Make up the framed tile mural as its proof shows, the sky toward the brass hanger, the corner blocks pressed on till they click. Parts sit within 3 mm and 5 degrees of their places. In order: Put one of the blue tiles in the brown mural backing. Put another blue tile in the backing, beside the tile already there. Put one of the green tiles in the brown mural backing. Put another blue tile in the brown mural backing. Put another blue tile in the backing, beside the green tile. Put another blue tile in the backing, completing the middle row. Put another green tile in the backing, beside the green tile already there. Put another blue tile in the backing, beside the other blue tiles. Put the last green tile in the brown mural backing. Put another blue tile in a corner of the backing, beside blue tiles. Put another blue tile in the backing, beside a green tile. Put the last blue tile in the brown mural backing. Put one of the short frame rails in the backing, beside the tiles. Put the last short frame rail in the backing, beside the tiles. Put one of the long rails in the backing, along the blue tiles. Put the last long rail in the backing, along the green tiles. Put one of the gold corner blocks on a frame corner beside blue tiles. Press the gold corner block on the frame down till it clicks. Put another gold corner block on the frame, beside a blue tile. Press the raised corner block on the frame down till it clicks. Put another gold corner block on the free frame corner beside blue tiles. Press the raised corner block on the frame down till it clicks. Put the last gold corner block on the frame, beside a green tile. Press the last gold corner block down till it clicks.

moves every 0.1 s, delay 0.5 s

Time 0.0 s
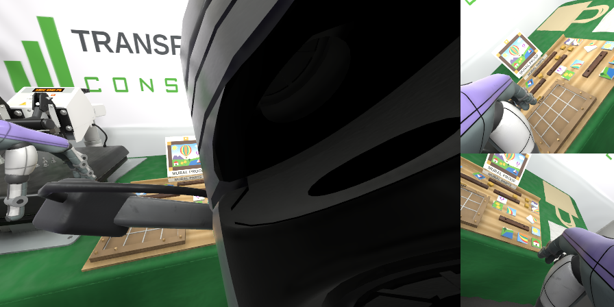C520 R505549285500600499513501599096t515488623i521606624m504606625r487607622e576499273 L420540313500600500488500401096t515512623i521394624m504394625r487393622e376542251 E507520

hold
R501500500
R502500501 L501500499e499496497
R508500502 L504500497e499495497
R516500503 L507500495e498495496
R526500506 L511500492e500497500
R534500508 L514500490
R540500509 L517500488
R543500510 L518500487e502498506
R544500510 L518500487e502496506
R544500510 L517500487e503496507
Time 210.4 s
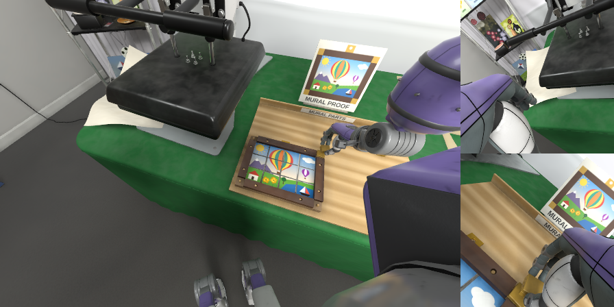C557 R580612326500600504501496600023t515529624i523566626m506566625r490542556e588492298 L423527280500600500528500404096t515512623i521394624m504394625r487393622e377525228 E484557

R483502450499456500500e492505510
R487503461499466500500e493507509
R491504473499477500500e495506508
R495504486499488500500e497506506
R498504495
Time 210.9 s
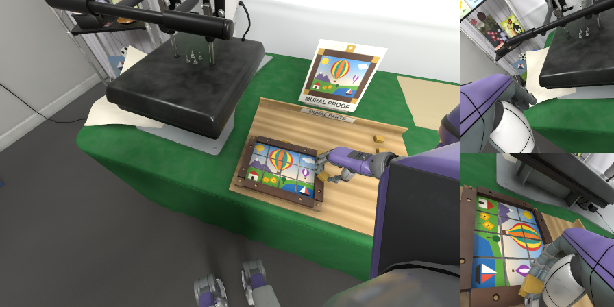C557 R570612299497600504428495570023t514529624i523566625m507567625r490543555e596493292 L423526280500600500528500404096t515512623i521394624m504394625r487393622e377524228 E484557

R500504499
R501504500
hold
R500501500
hold
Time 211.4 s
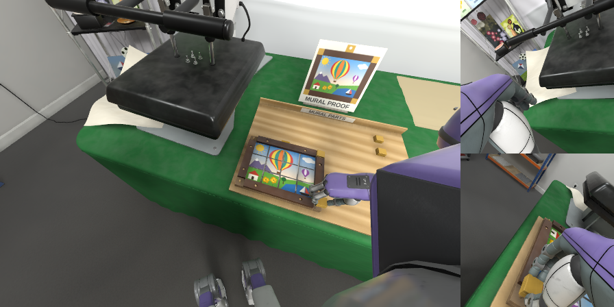C557 R565614284496600501405496532023t514529624i523566625m507567625r490543555e594496295 L423527280500600500528500404096t515512623i521394624m504394625r487393622e377525228 E484557

hold
R501501499500502500500t502510498i500495499m499495498
R503502499500504500500t502508498i500496499m499496498
R502503499t502507499
R501504500t501506498i500497499m500498499r500500501
R500504501t501505499
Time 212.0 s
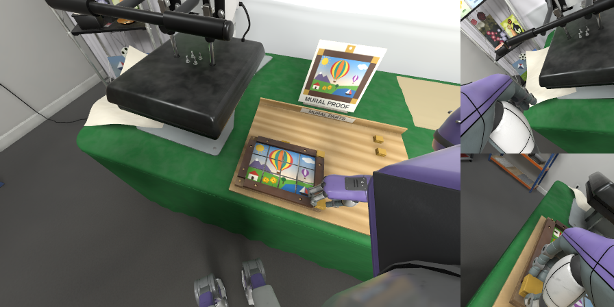C557 R565615284496600501405496532023t514529624i523566625m507567625r490543555e595497295 L423527280500600500528500404096t515512623i521394624m504394625r487393622e377525228 E484557

R499503502i500498500m500499500r500499502
R499503501t500505499r500499502
R500503500r500499502
R500502500t500504499r500499502
hold
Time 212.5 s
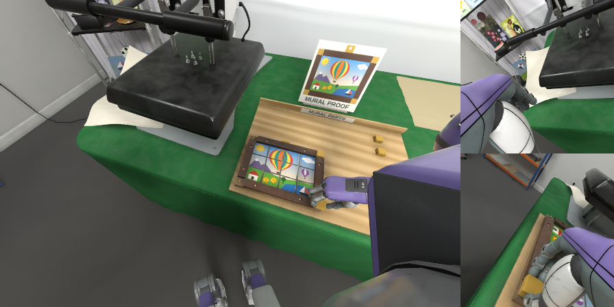C557 R565617284496600501406496535023t515528624i524566625m506567625r490543556e597499294 L423527280500600500528500404096t515512623i521394624m504394625r487393622e377525228 E484557

Ri499498499
Rr500500501
Rt501503500
Rt500501500i500499500m500499500
Rt500499500i501500500m500501500r500500499
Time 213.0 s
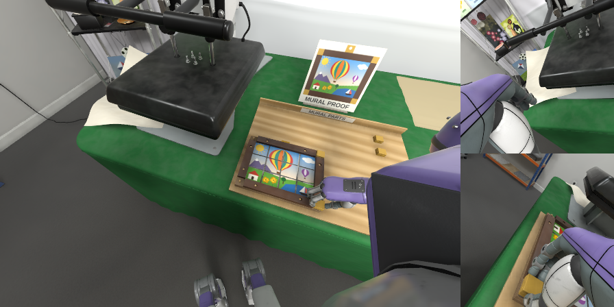C557 R565618284496600501406496535024t515528624i524567626m506567625r490542559e598500294 L423527280500600500528500404096t515512623i521394624m504394625r487393622e377525228 E484557

Rt500499500i501501501m500502500
Rt500498500i500502500m500503500
Rt500498500i500503500m500503500
hold
Rt500498500i500502500r500499503
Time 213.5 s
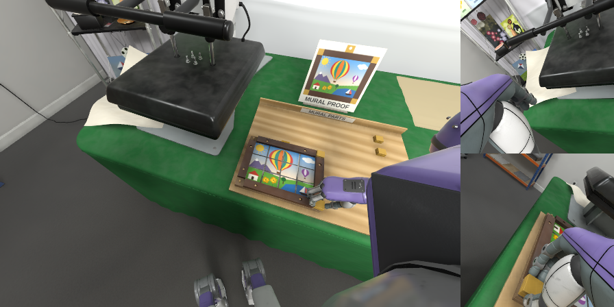C557 R565618284496600501406496535025t515527624i524567625m506567625r490542560e598500294 L423527280500600500528500404096t515512623i521394624m504394625r487393622e377525228 E484557

Rr500499505
R500497500r500499505
R500494500
R499491501r500500502
R497490501
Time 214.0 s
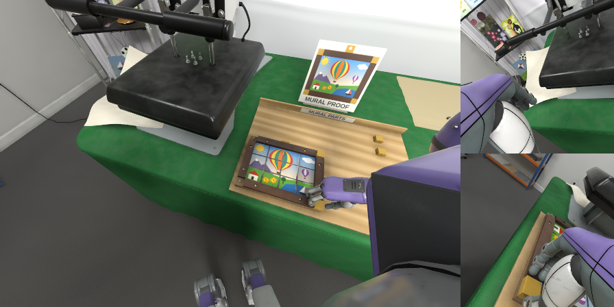C557 R565618284496600501406496535031t515525624i524570625m506571625r490541559e598500294 L423527280500600500528500404096t515512623i521394624m504394625r487393622e377525228 E484557

R493492503r500500501
R489495505r500500501
R487499506e496498503
R487501507e497501503
R492501504e498502502
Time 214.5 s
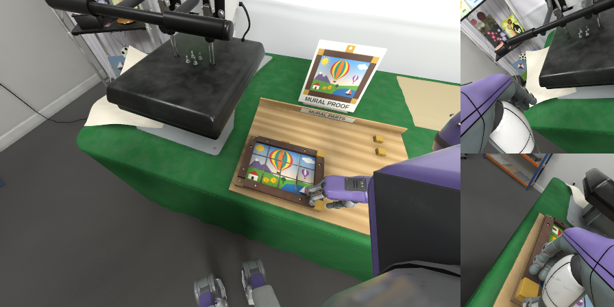C557 R565615284496600501406496535032t515524624i524571625m506571625r490540565e596497294 L423527280500600500528500404096t515512623i521394624m504394625r487393622e377525228 E484557

hold
hold
R500500500
hold
R500504500
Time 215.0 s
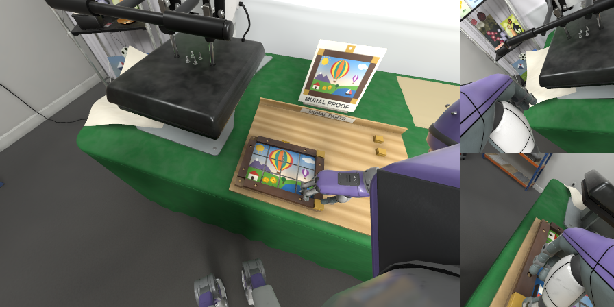C557 R559614287496600501406496535032t515524624i524571625m506571625r490540566e594495295 L423527280500600500528500404096t515512623i521394624m504394625r487393622e377525228 E484557

R500507500
R500509500
R500508500
R500507500
R501509500
R501509501
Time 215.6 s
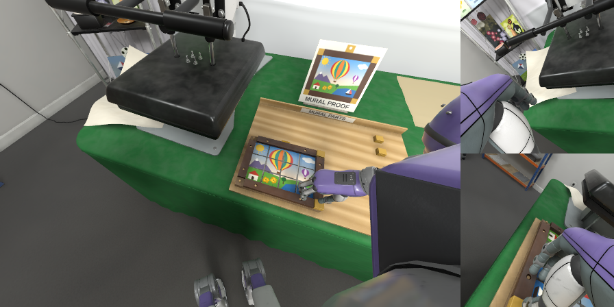C557 R559615287496600501406496535032t515524624i524571625m506571625r490540566e595497295 L423527280500600500528500404096t515512623i521394624m504394625r487393622e377524228 E484557

R501509501t501499501
Rt501498501
hold
R501509500
Rt501498501
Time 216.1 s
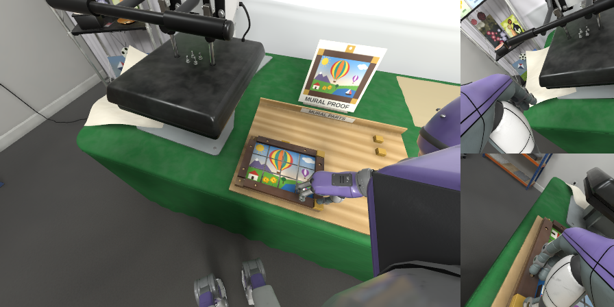C557 R559617287497600501406497535031t514524624i524571625m506571625r490540566e596498295 L423527280500600500528500404096t515512623i521394624m504394625r487393622e377525229 E484557

R501508500t501494502i500503500m500503500
R501503501t502492502
R501497501
R501495500t501491501
R501495499t500496500e498496500
R502495501t499501499e496495501
R507494504t499503499e494494501
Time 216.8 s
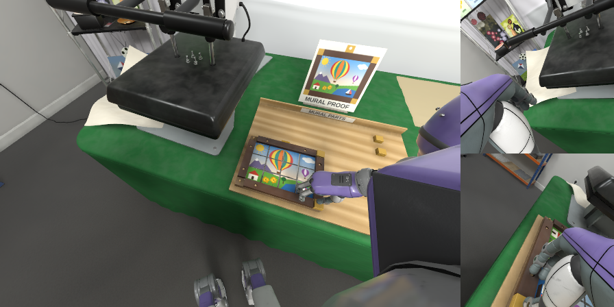C557 R559617287498600501406497535034t515524624i524573625m506573625r490540566e596498295 L423527280500600500528500404096t515512623i521394624m504394625r487393622e377525228 E484557

R520494512500501500500t499503499
R534496520e502492494
R548498528500503500500e503496495
R559499533500506500500e502504500
R564500536500512500500e504508501
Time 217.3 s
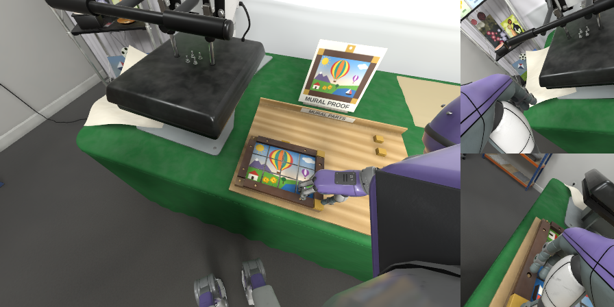C557 R560614288496600501406496535041t515518625i524574625m506574625r490540566e594495295 L423526280500600500528500404096t515512623i521394624m504394625r487393622e377524228 E484557

R565500537500518500500e510512498
R565500537500525500500e514515495
R565500537500532499500e515513492
R565501537501538499500e516513490
R564501537501542499500e514512491
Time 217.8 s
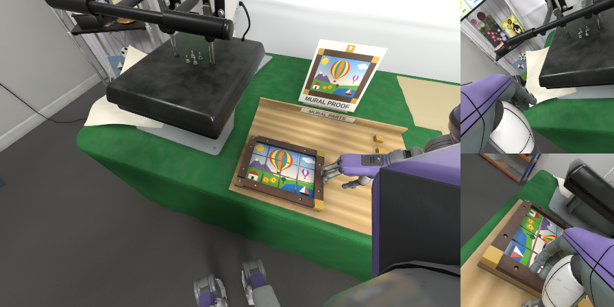C557 R585612302496600502410496543040t515519624i524574625m506574625r490540566e594495294 L423526280500600500528500404096t515512623i521394624m504394625r487393622e377524228 E484557

R562502536501546499500e511511493
R560504535501550499500e509510494
R549507529501552499500e507507495
R536509521500549499500e503504498
R520512511500535500500e502506500
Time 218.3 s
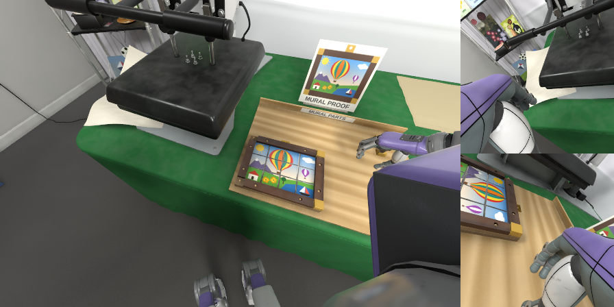C557 R618612321497600503448496585040t515519624i524574625m506574625r490540566e602502291 L423526280500600500528500404096t515512623i521394624m504394625r487393622e377524228 E484557

R508513504500520500500e501507501
R502512500500508499500
R500509499
R499505500
hold
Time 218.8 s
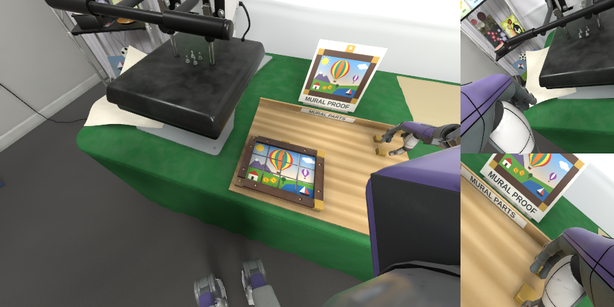C557 R641616335500600504525496597040t515519624i524574625m506574625r490540566e605506289 L423526280500600500528500404096t515512623i521394624m504394625r487393622e377524228 E484557

hold
hold
R500504500
R500507500500499500500
R500509500
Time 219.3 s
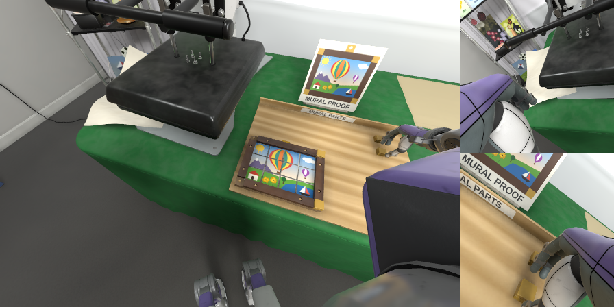C557 R641619335502600504531495595040t515519624i524574625m506574625r490540566e605508289 L423526280500600500528500404096t515512623i521394624m504394625r487393622e377524228 E484557

R500508500
R500506500
R500503500
hold
hold
hold
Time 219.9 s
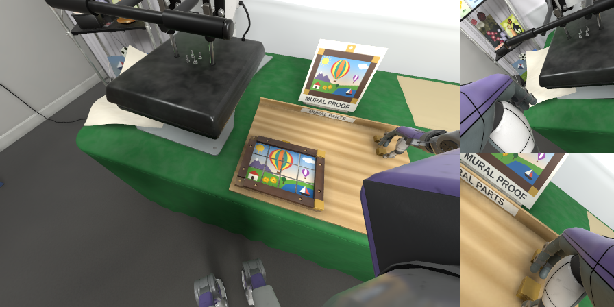C557 R641622335501600504531495595040t515519624i524574625m506574625r490540566e606511289 L423526280500600500528500404096t515512623i521394624m504394625r487393622e377524228 E484557

Rt500505500i500494500m500494500
Rt500511500i500489500m500489500
Rt500502500i500499500m500499500
Rt500506499i499497499m500497499r500500499
Rt500501500i499497500r500500501
Rt501506499i499493499m500494499r500500499
Rt501510498i500493499m500493499r500500497
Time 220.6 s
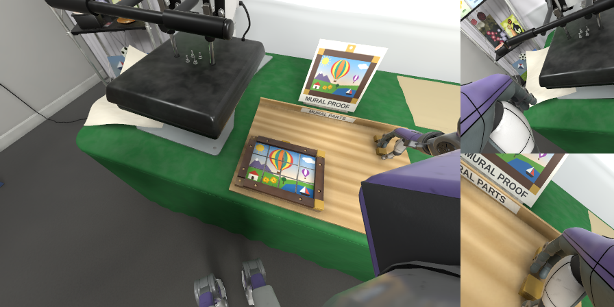C557 R641623335502600504530495595034t515521624i524571626m506571625r490540566e607512289 L423526280500600500528500404096t515512623i521394624m504394625r487393622e377524228 E484557

Rt501513497i500494498
Ri499494499r500500497e505500494
Rt501513497m499494498r500500497e513500483
Re518501475
Ri499493498r500500497e517503475
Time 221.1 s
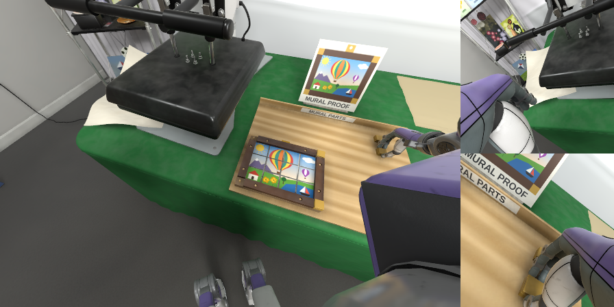C557 R641623335502600504530495595024t515526624i523565625m506565625r490540565e607512289 L423526280500600500528500404096t515512623i521394624m504394625r487393622e377524228 E484557

Re515505477
Rr500501497e513506479
Re511507482
Re509507485
R500501500r500501499e507507488
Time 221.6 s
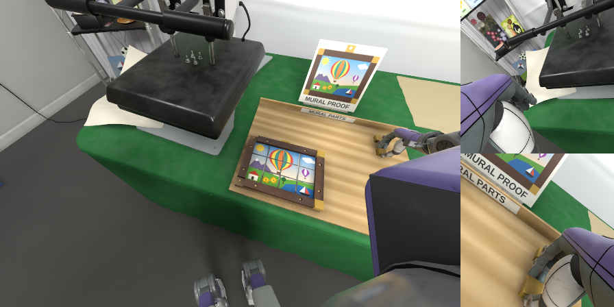C557 R641623335502600504531495595023t515527624i523565626m506565625r490540561e611512283 L423526280500600500528500404096t515512623i521394624m504394625r487393622e377524228 E484557

Re506506488
hold
Rr500501499e504506493
hold
Re504506492
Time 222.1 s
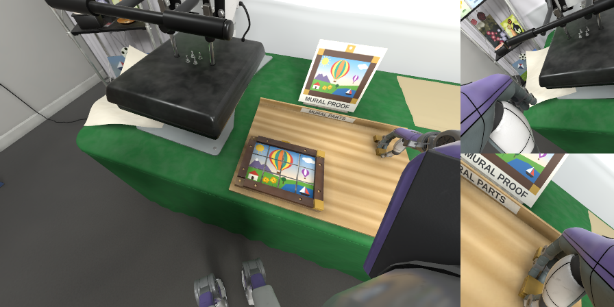C557 R641623335501600504530495595022t515527624i523564626m506565625r490541557e618515272 L423526280500600500528500404096t515512623i521394624m504394625r487393622e377524228 E484557

R500499500
R499494501
R500488500
R500483500
R499481500500498500500
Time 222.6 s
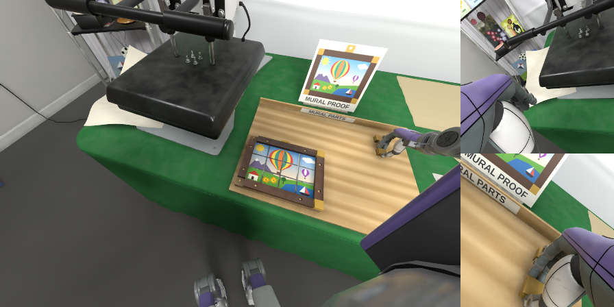C557 R641623335502600504531495595022t515527624i523564626m506565625r490543556e620517268 L423526280500600500528500404096t515512623i521394624m504394625r487393622e377524228 E484557

R494482501500495500500
R487485502500490500500
R480491502500485501500
R475495503500481501500
R471498504500479500500e507516482
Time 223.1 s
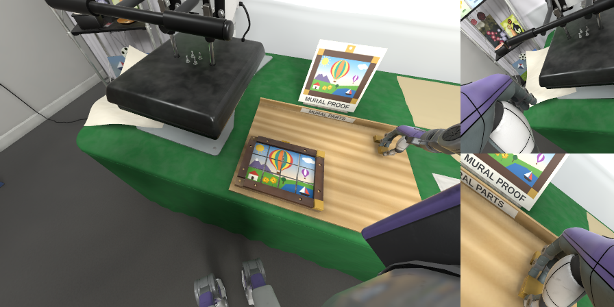C557 R641618335502600504530495595022t515527624i523564626m506565625r490543556e619512266 L423527280500600500528500404096t515512623i521394624m504394625r487393622e377525228 E484557

R465499505500475500500e504515490
R461499505500471500500e503516494
R455499507500466501500e502518497
R447499507500459500500
R436499509500452500500
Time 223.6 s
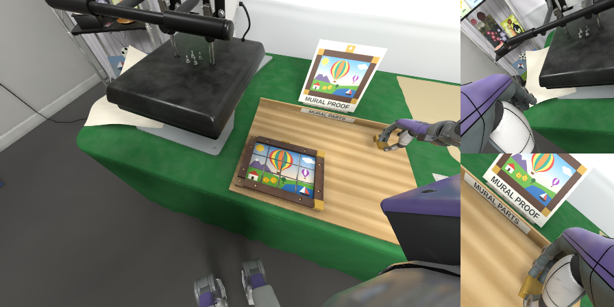C557 R632613336500600504507496600022t515527624i523564626m506565625r490543556e622515257 L423527280500600500528500404096t515512623i521394624m504394625r487393622e377525228 E484557

R431499509500448500500
R431499509500447500500
R432500509500448500500
R430500509500448501500
R430500508499448500500
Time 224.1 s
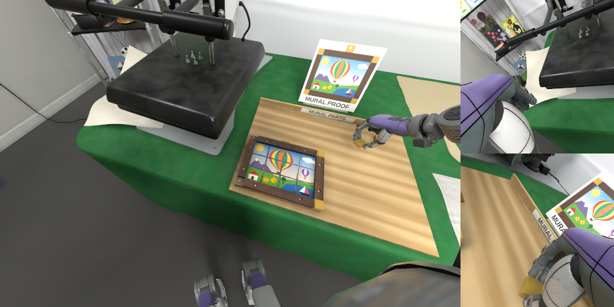C557 R608613338498600503448496585022t515527624i523564626m506565625r490543556e623524259 L423526280500600500528500404096t515512623i521394624m504394625r487393622e377524229 E484557

R429500508499446500500e455523558
R430500508500447500500e445518559
R430500509500447500500e434515557
R435500508500451499500e428512550
R439500507500455499500e424507541
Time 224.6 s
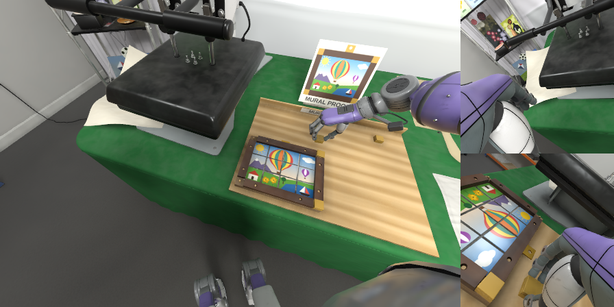C557 R572612343495600501400495508022t515527624i523564626m506565625r490543556e611536283 L423526280500600500528500404096t515512623i521394624m504394625r487393622e377524228 E484557

R449500505500462500500e430502530
R460501503500471500500e442501519
R475502502500481499500e460501510
R487503502500490499500
R495505501
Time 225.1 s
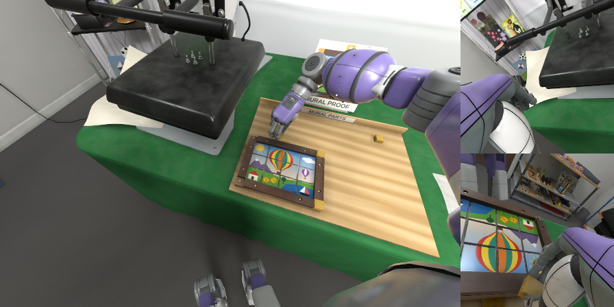C557 R537612347497600497434496425022t515527624i523564626m506565625r490543556e578544309 L423526280500600500528500404096t515512623i521394624m504394625r487393622e377524228 E484557

R498505500
R500505500
R500503500
R500502500
hold
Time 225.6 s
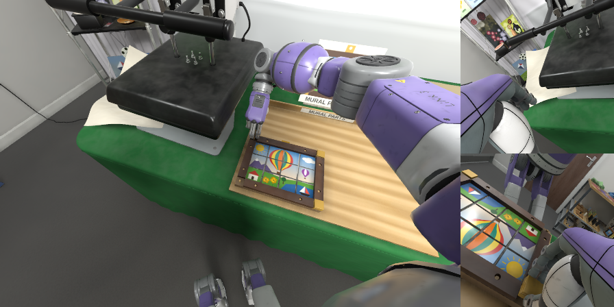C557 R522613349499600495468495405022t515527624i523564626m506565625r490543556e558545315 L423527280500600500528500404096t515512623i521394624m504394625r487393622e377525228 E484557

hold
hold
R499501500t500510498i500495499m500496499
R498502501t499508498i500496499m500497499
R498503501t499507498
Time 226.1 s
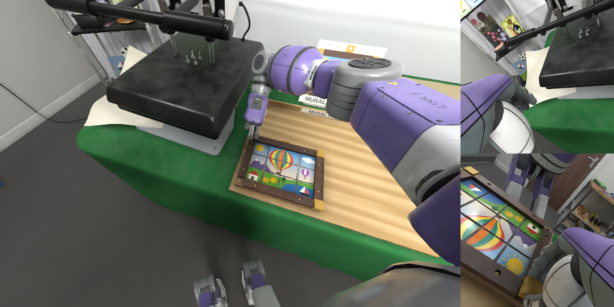C557 R522615348499600496468495405022t515527624i523564626m506565625r490543556e558545315 L423527280500600500528500404096t515512623i521394624m504394625r487393622e377525228 E484557

R499504500t500506499i500497499m500497499r500500501
R500504499t501505499m500497499
R501503498r500499502
R501503499t501505499m500498499r500499502
R500503500r500499502
hold
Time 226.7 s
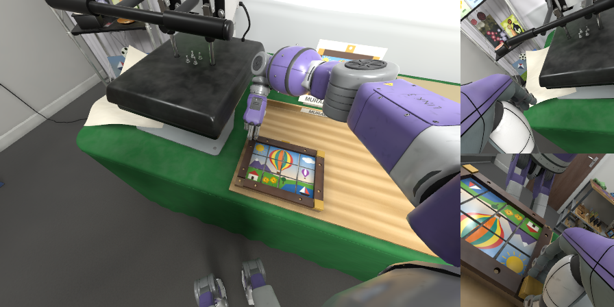C557 R521616349499600496468495405023t514526624i524564626m506565626r490543556e556546315 L423527280500600500528500404096t515512623i521394624m504394625r487393622e377525228 E484557

Rr500500501
Rt501504499r500500501
hold
Ri499498500
Rt500501500i500499500m500499500
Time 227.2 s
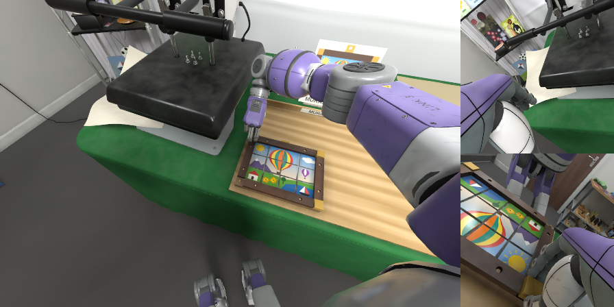C557 R521618348499600496468495405024t514526624i524564625m506565625r490542559e556547315 L423527280500600500528500404096t515512623i521394624m504394625r487393622e377525228 E484557

Rt499500500i500501500m500501500r500500499
Rt500499500m500502500
Rt500498500i500502500m500503500
Rt500497500i500503500m500503500
Rt500497500i500503500m500503500
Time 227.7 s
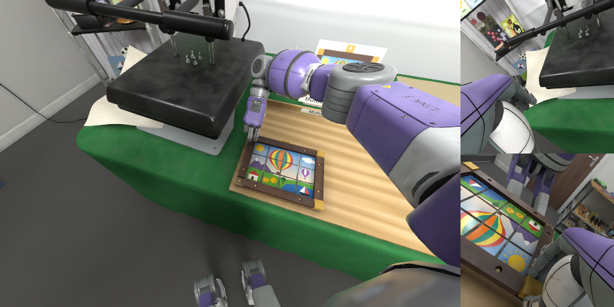C557 R521618348499600496468495405024t514526624i524564626m506565625r490542560e556547315 L423527280500600500528500404096t515512623i521394624m504394625r487393622e377525228 E484557

Rt500499500i500504500r500500502
Rr500499504
Rt501501500m500501500r500499505
Rr500499505
R500497500
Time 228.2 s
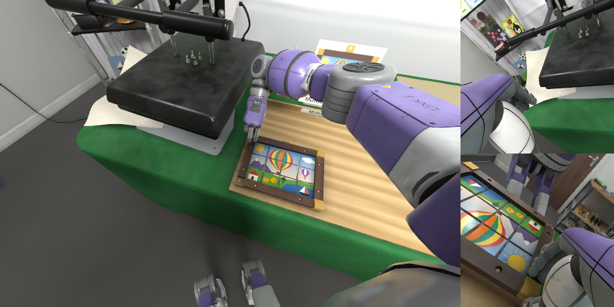C557 R521618348499600496468495405031t514522624i524568626m506569625r490542559e556547315 L423527280500600500528500404096t515512623i521394624m504394625r487393622e377525228 E484557

R500494499
R500491499r500500501
R499490497
R497492493
R496496490
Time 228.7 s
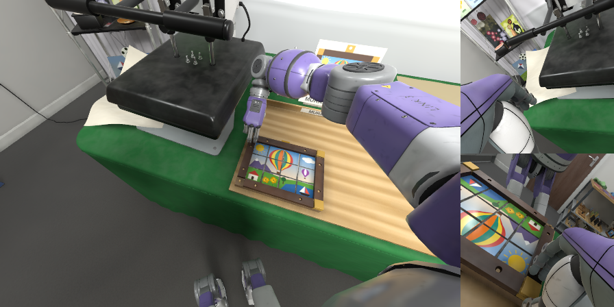C557 R521618348499600496468495405033t515523624i524570626m506571625r490540565e556547315 L423527280500600500528500404096t515512623i521394624m504394625r487393622e377525228 E484557

R495499488
R495501488
R497501492
R499500497
hold
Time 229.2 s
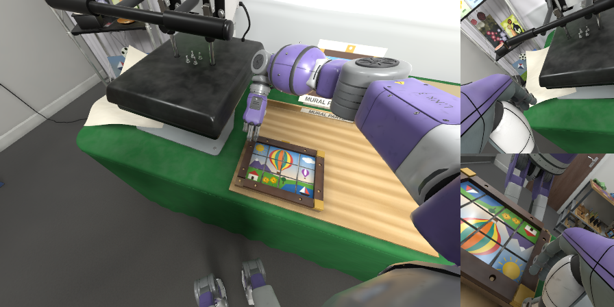C557 R520614346499600496468496405033t515523624i524570626m506571625r490540566e561545314 L423527280500600500528500404096t515512623i521394624m504394625r487393622e377525228 E484557

hold
R500504500
R500507500
R500509500
R500508500
R500507500
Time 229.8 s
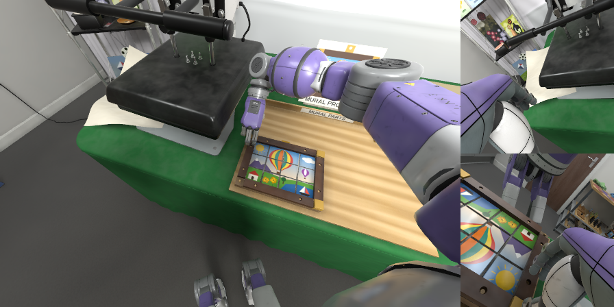C557 R519614342499600496468496405033t515523624i524570626m506571625r490540566e564545314 L423527280500600500528500404096t515512623i521394624m504394625r487393622e377525228 E484557

R500508500
R500510499
R500510499
hold
hold
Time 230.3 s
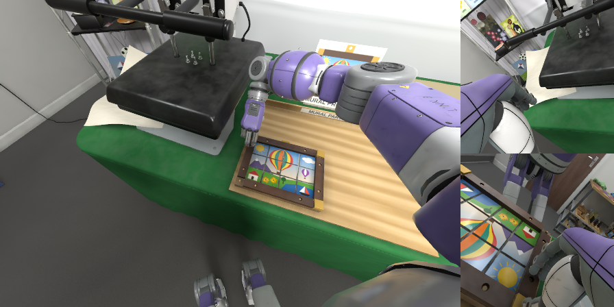C557 R519616343499600496468496405032t515523624i524570626m506571625r490540566e563546314 L423527280500600500528500404096t515512623i521394624m504394625r487393622e377525228 E484557

R501503498t498494501i500503500m500503500
R501497498t498493501i500504500e502496501
R501495499t498493501m500503500
R501494500
R502494500500501501500t501500500
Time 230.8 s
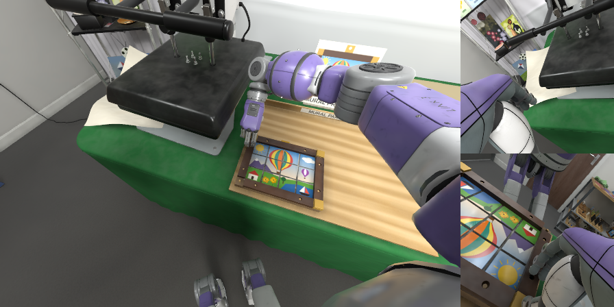C557 R519617343499600497468497405031t516524624i524570626m506571625r490540566e563547314 L423527280500600500528500404096t515512623i521394624m504394625r487393622e377525229 E484557

R505494500500504500500t501502500
R514495501500510500500
R526496502500518500500
R542497502500529501500
R555498503500538501500e562493472
